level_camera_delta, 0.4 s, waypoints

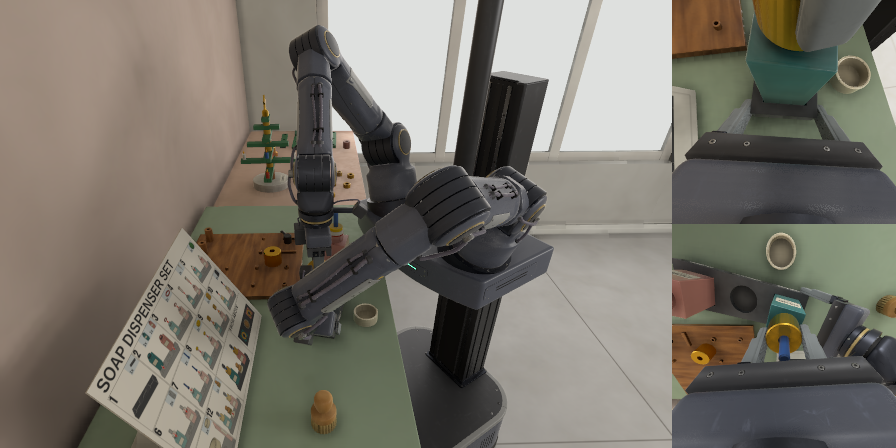R -38 524 703, 1 100 0, 13 0 -99, 46. L -45 648 665, 13 76 63, 98 0 -21, 88. Base. Camera 672, 0 50 86, 100 0 0

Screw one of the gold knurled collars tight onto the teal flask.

R501501500500570500489 L500500500500500500493
